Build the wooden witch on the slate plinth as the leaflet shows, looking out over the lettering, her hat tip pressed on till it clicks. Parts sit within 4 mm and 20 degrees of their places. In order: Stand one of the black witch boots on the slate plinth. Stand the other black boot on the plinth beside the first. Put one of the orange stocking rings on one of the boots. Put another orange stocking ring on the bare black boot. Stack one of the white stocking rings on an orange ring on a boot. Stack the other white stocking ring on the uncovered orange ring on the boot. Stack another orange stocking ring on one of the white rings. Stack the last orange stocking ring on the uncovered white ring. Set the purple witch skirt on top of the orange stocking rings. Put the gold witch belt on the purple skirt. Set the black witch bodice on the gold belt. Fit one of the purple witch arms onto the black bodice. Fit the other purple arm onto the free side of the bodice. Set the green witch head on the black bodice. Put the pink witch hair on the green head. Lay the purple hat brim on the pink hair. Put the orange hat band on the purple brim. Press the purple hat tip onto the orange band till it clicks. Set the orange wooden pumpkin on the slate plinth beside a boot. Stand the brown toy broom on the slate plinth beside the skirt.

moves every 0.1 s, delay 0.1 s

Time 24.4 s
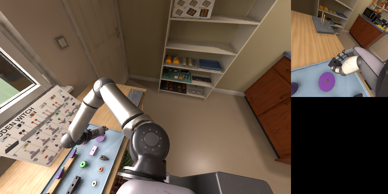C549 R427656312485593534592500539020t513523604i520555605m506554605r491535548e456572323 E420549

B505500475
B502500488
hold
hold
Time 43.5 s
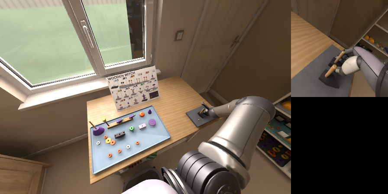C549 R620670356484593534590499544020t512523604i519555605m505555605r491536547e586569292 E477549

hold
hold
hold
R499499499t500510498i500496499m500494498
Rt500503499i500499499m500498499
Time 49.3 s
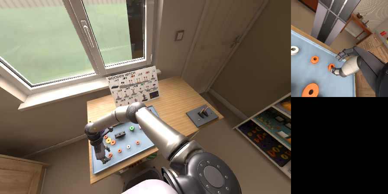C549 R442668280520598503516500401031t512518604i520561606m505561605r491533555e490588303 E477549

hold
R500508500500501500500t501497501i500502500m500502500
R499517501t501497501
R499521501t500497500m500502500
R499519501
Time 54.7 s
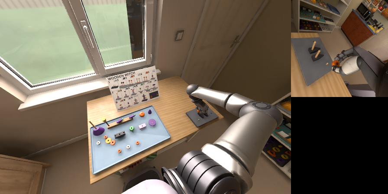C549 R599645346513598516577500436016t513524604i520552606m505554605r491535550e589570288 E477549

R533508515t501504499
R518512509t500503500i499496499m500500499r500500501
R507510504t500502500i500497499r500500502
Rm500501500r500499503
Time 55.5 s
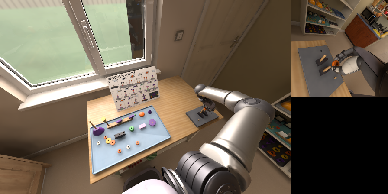C549 R610649351512598517580500440018t512523605i521551606m505555605r491534552e587569292 E477549

Rt501505499m500499500
Rt501508498i499497499m500498499r500500499
Ri499496499m500498499r500500498
hold
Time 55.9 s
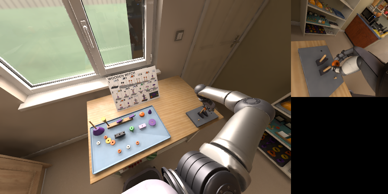C549 R610649351512598517580500440016t513524604i520551606m505554605r491534553e587569292 E477549

Rt501506499r500500498
Ri499495498r500500498
hold
hold
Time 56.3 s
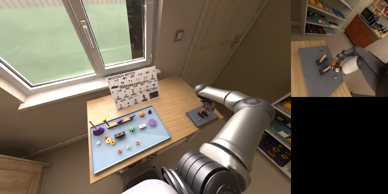C549 R610649351512598517580500440016t513524604i520551606m505554605r491534550e587569292 E477549

hold
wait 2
R499498499
hold
hold
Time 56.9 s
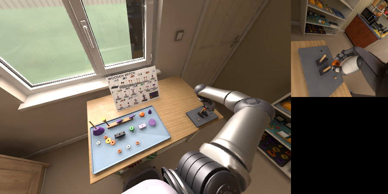C549 R610649351512598517580500440016t513524604i520551605m505554605r491534550e587569291 E477549

R499499499
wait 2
R498501504
R497504508499500501500
R497507508
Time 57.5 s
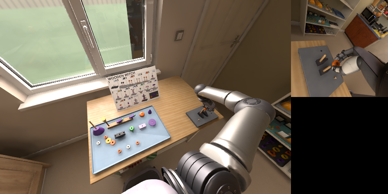C549 R610649351512598517580500440016t513524604i520551605m505554605r491534550e585569293 E477549

R497509505
R498510502
R499512500
R500519499
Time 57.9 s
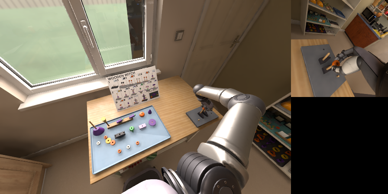C549 R609652353511598516580500440016t513524604i520551605m505554605r491534550e582569297 E477549

R499528499
R499531499
R499530499
R499523499
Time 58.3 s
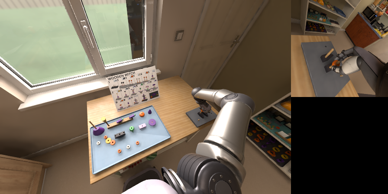C549 R610661353512598516580500440016t513524604i520551605m505554605r491534550e578573301 E477549

R500516499
hold
R499503499
hold
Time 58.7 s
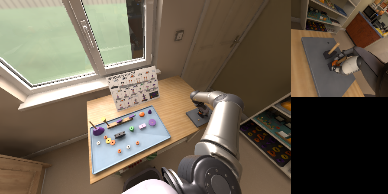C549 R610667353511598516580500440016t513524604i520551605m505554605r491534550e576576303 E477549

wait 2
Rt501504499i499497499r500501500
R499498499t500501500i500499500m500499500r500501500
Rt500499500i500501500m500501500r500499500
R499497498t500498500i500502500m500502500r500499500
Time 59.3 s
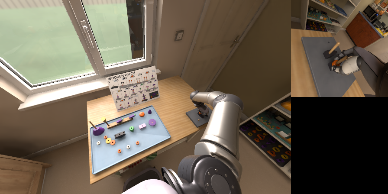C549 R609667353511598516580500440017t513523604i520552606m505554605r491535550e576576303 E477549

R497494496t500497500i500503500m500504500
R495490493t500496500i500504500m500505500
R489481487t500493500i500510500m500507500r500500503
R482474481r500500504
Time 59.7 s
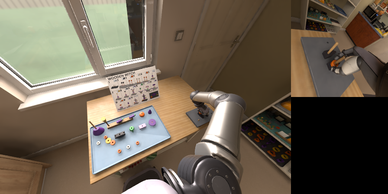C549 R609665352511598516580500440025t512520604i520556606m505559605r491534550e579573300 E477549

R466474475r500500504
R452480472m500502501r500500503
R441487472
R436492473
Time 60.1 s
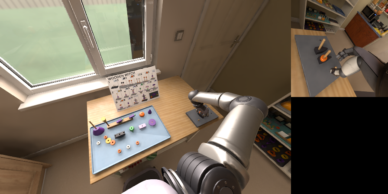C549 R597657344511598516580501440036t512515604i520564606m505564605r491534555e586569293 E477549

R434495472
R434497472
R434498472
R434499471
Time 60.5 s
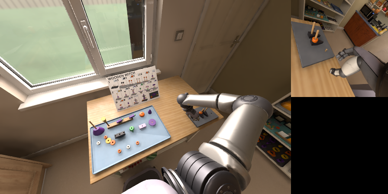C549 R575656335512598517580500440037t512515604i520564606m505564606r491534555e583566296 E477549

R433500472
R433500471
R433501471
R433501471500500500500e457500528
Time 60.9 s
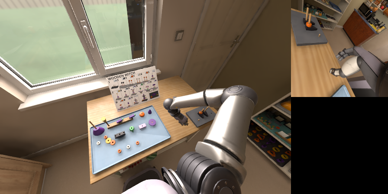C549 R554656326512598517580500440037t512515604i520564606m505564606r491534555e572563305 E477549

R433502471
R433502472
R433503472
R433503471
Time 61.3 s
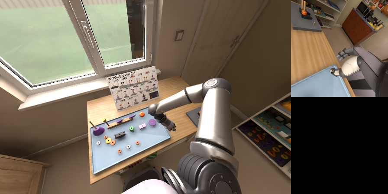C549 R532656317513598517580500441037t512515604i520564606m505564606r491534555e555564314 E477549

R433503471
R433503471
R433504471
R434504471
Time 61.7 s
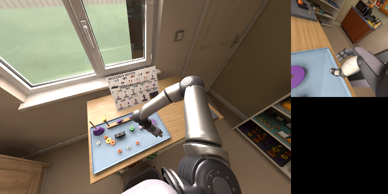C549 R510657308513598517580500441037t512515604i520564606m505564606r491534555e535567318 E477549

R434504471
R434504471
R434505471e444520489
R434506471
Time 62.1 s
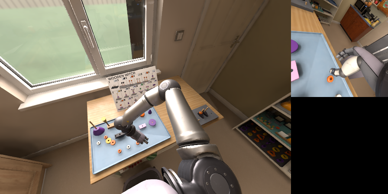C549 R488659299513598517580500440037t512515604i520564606m505564606r491534555e515573316 E477549

R435506471
R437508472
R445511475
R455514480
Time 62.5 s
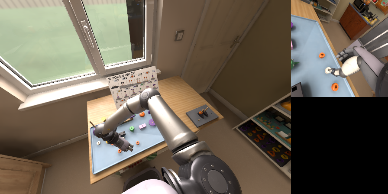C549 R466662289513598517580500440037t512515604i520564606m505564606r491534555e497580309 E477549

R470517487
R484518493
R494513497
hold
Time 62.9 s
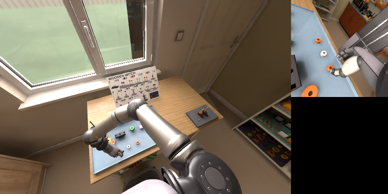C549 R456667285513598517580500440037t512515604i520564606m505564606r491534555e490586303 E477549

R500502499
hold
hold
hold
hold
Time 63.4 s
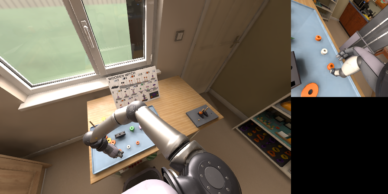C549 R456668285512598517580500440037t512515604i520564606m505564606r491534555e490586303 E477549

hold
hold
R500500500
hold
R501500500
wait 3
R499508500
R499516501500499499500
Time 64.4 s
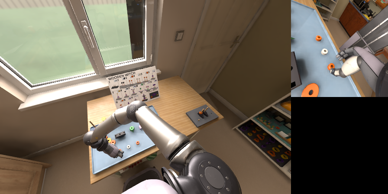C549 R456669285512598517580500440037t512515604i520564606m505564606r491534555e490587303 E477549

R499520500
R500518500
R500512499
hold
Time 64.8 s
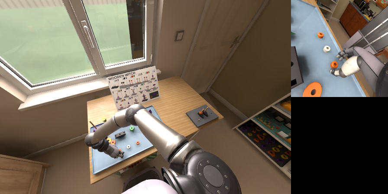C549 R456675286513598517581499441037t512515604i520564606m505564606r491534555e489591301 E477549

hold
R500500500
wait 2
Rt500506500i499494500m500491500
Rm500489500
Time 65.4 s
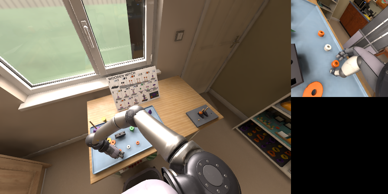C549 R456675286513598516581499441035t512516604i520562606m505563606r491534555e488591301 E477549

Ri500494500m500494500
Rt500504500i500494500m500495500
Rt500504500
Rt500504500
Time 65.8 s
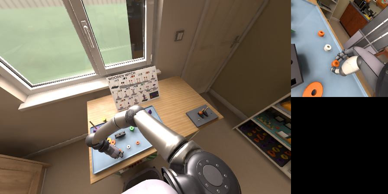C549 R456675286513598516581499441021t513522605i520555606m506556606r491534555e488591301 E477549

Rt500503499i500497499m500496498
Rt501507498i500495498m499494497r500500498
Rt501510497i499493498m499494498
Rt501507498i499496499m500497499r500500497
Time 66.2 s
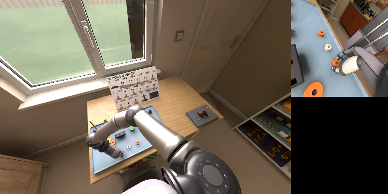C549 R456676286513598517581499441017t513524604i520553605m505553605r491534554e489591301 E477549

R500493499m500498500
R500482499r500500498
R507472503r500500498
R521465509
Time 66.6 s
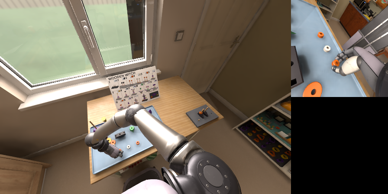C549 R457671286513598517581500441017t513524604i520553605m505553605r491534551e490588303 E477549

R537467515t500506499r500500498
R550473521
R558480524t500508498i499495499m500497499r500501498
R562485525t501509498r500501498
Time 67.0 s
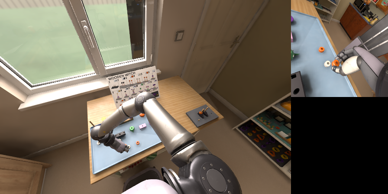C549 R471662292512598517581500441017t512524604i520553605m505553605r491534549e503578312 E477549

R563487525t501510497i499494498m500496498
R563488525t501509498m500496499r500501499
R563488525t501508498
R563488526
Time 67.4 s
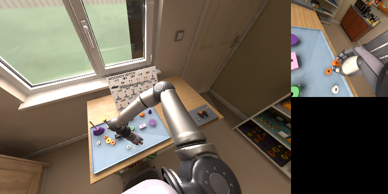C549 R492658301512598517581500441016t512524604i519553605m505553605r491535547e522570318 E477549

R563489526i500495499m500497499r500501499e562484501
R562489526t501507498m500498499r500501500
R562490525t501505499i500496499
R562490525t501506499r500499501
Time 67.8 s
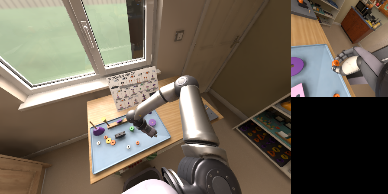C549 R513654310512598517581500441017t512524604i520553605m505553605r491536547e543564317 E477549

R562490525
R563490526
R563491525t501506499m500499500r500500501
R563491525t500505499
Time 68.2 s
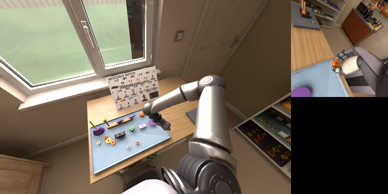C549 R535651319512598516581500441017t512524604i520553605m505553605r491535548e562561310 E477549

R562491526i499497499r500500501e551504469
R562491526t500504499r500500501
R563492526t501503499r500499502
R563492526i500498499
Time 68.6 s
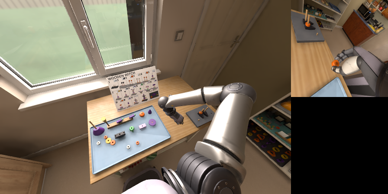C549 R556648328512598516581500441017t512523604i520553605m505553606r491535550e578562299 E477549

R563492526r500499502
R563492527t501507498i499497499r500500501
R563493527t501509498i499495499m500498499r500501499
R564493527t501509498m500497499r500501498
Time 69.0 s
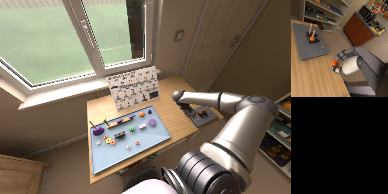C549 R577646337512598516581500441017t512524604i520553605m505553606r491535551e588568290 E477549

R564493527t501509498i499494499
R564493527r500501498
R564493528t501507498r500501498
R564494528t501506499i499495499
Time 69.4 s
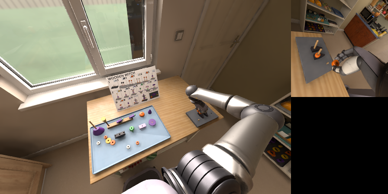C549 R598645346512598516581500441016t513524604i520553606m505553606r491536548e590571287 E477549

R559496526t500505499m500498499
R551500523t500505499i500496498m500499499r500499501
R538505518t500504499i500497499
R522510512t501503499r500499502
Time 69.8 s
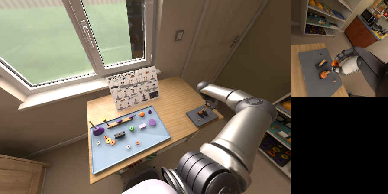C549 R616645353512598516581500441017t512524604i520553605m505553605r491535548e585568293 E477549

R510511507501500499500t501505499m500499500r500499502
R503507503501500499500
Ri499496499
R499500499
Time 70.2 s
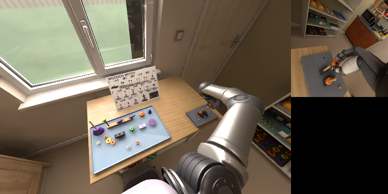C549 R619648355513598517581499441017t512524604i520553606m505553606r491535550e583569296 E477549

hold
Rt501504499
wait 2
Ri499497499
hold
